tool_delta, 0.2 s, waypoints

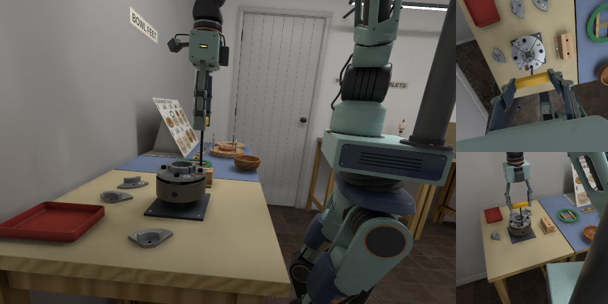R -58 42 500, 0 100 0, 3 0 100, 79. Base. Camera 268, 2 22 97, 100 -8 0

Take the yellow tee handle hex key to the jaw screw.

R500498504500500500491 B500500500
